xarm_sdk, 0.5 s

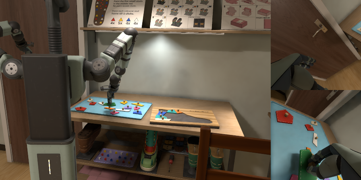R 401 -235 855, -1 1 -100, 96 28 -1, 6, tips 12 28 105, 21 46 107, 5 48 105, -9 34 54. L 440 299 1116, 0 0 -100, -100 0 0, 81, tips 13 10 103, 18 -89 104, 3 -89 105, -11 -90 102. Base. Camera -1144 -366 1364, 96 -2 -26, -2 -100 2
right.set_servo_cartesian([400.6, -234.7, 855.3, -179.6, -0.6, 106.0])
right.set_gripper_position(66)
right.move_thumb(12.1, 28.1, 105.2)
right.move_index(20.8, 46.1, 106.6)
right.move_middle(5.2, 47.8, 105.3)
right.move_ring(-8.6, 33.6, 53.7)
left.set_servo_cartesian([440.4, 299.5, 1116.3, 179.9, 0.0, -90.0])
left.set_gripper_position(850)
left.move_thumb(12.6, 10.3, 103.3)
left.move_index(17.8, -89.0, 104.3)
left.move_middle(3.4, -89.5, 105.3)
left.move_ring(-10.6, -90.1, 102.1)
base.move(0.0, 0.0, 0.0)

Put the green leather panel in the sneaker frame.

right.set_servo_cartesian([382.3, -383.6, 854.7, -179.5, 0.0, 74.9])
right.set_gripper_position(0)
right.move_thumb(13.5, 32.4, 104.2)
right.move_index(19.7, 42.4, 105.5)
right.move_middle(5.2, 46.3, 104.6)
right.move_ring(-8.6, 33.6, 54.2)
left.set_servo_cartesian([440.2, 299.0, 1116.6, 179.9, 0.1, -90.0])
